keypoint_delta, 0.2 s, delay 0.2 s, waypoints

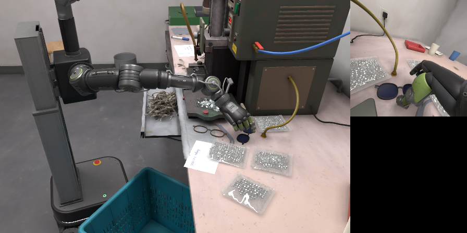R 279 656 941, 42 91 9, 50 -15 -85, 47, tips 16 7 112, 16 91 110, 7 50 71, -13 46 64, -26 44 58. Camera 1488, 0 54 84, 100 0 0

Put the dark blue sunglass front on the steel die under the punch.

R497497477478501496466516538t501513490i502489491m500500499r500500500l500500499
